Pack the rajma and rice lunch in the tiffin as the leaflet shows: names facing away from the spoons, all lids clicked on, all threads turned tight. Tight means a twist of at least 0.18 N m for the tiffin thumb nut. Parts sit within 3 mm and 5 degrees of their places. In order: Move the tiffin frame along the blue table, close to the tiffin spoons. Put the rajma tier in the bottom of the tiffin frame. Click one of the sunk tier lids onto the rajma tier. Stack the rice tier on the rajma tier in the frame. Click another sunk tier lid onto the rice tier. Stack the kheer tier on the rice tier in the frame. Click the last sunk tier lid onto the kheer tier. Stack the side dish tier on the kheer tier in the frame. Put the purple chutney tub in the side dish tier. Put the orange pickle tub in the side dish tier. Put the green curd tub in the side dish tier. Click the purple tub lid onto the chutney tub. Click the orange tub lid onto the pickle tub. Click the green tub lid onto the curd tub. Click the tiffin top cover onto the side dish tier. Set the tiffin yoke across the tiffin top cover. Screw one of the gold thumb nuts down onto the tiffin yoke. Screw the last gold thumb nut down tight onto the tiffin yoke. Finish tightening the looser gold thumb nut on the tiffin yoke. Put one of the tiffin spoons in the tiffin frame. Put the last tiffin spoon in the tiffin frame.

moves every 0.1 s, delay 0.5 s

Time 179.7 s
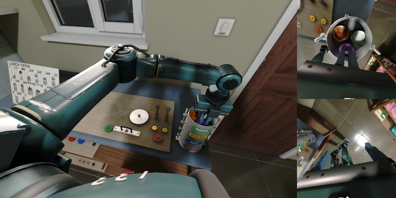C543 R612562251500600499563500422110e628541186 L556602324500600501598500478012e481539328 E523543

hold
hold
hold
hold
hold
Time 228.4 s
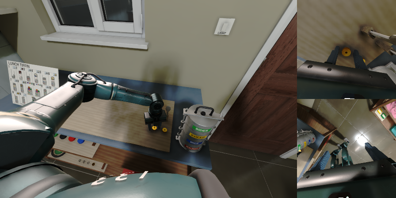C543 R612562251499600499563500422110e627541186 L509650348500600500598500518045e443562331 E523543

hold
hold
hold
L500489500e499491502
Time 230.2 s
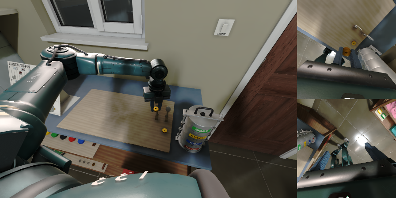C543 R611562251499600499563500422110e627541186 L509603348500600500598499518023e435538334 E523543

L540483478500508501500
L545494475500510500500
L543499476500509499500
L535501480500508499500e533496497
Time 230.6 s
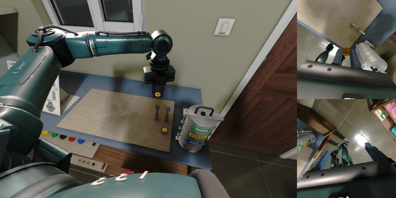C543 R612562251500600499563500422110e627541186 L511581346501600501599499515023e437528333 E523543

L527501485500506500500
L515500492
hold
hold
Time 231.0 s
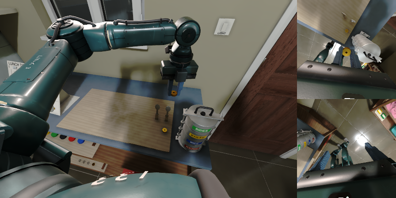C543 R611562251499600499563500422110e627541186 L528577336500600500600500502023e453526334 E523543

hold
B500499499
B504495492
B510487479
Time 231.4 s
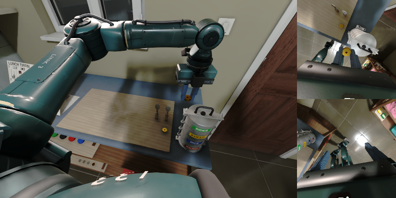C543 R611562251499600499563500422110e627541186 L536576332500600501600500497023e461525332 E523543

B516478465
B519472457
B520471455
B518475460
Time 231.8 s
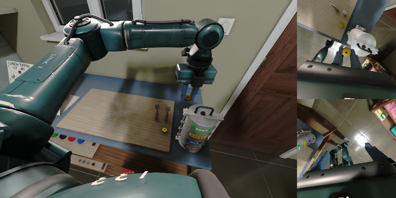C543 R612562251500600499563500422110e628541186 L536576332500600501600500497023e461525333 E523543

B513482471
B507491486
hold
hold
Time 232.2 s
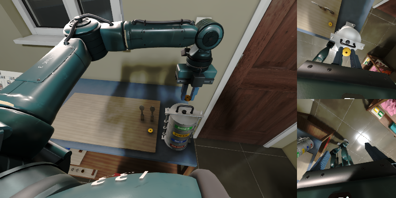C543 R611562251499600499563500422110e627541186 L536576332500600500600500497023e460525332 E523543

hold
hold
hold
hold
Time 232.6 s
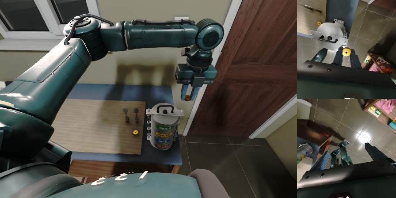C543 R611562251499600499563500422110e627541186 L536576332499600500600501497023e460525332 E523543

hold
L500507500
L500514500
L500517500
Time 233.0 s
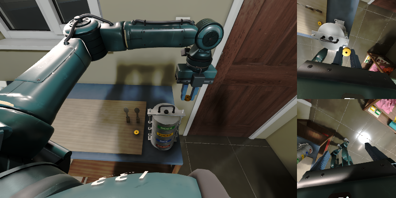C543 R611562251499600499563500422110e627541186 L536576332500600500600500497023e460525333 E523543

L499514501
L500508500
L500503500
hold
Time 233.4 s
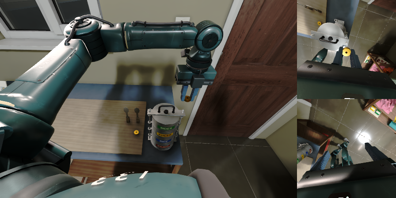C543 R611562251499600499563500422110e627541186 L536579332500600500600500497023e460526333 E523543

hold
hold
hold
hold
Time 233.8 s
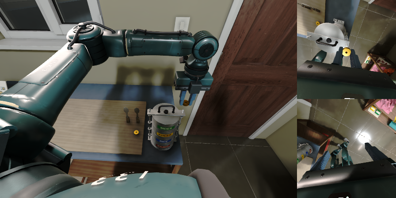C543 R611562251499600499563500422110e627541186 L536583333500600500600500497023e460528333 E523543

L500505500
L500511500
L499514500
L499513500
L500510500
L501508500
L501506500
L500505500
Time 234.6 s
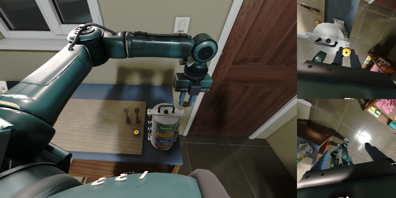C543 R612562251499600499563500422110e627541186 L536586333500600500600500497023e460530333 E523543

L500503500
hold
hold
hold
